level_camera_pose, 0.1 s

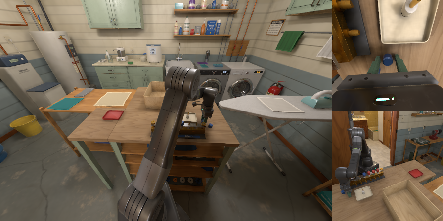R 272 539 612, 0 100 0, 4 0 100, 42. Base. Camera 1415, 0 58 81, 100 0 0
R568635403500600500504500600042 B500500500

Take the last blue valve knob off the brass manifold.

R568631403
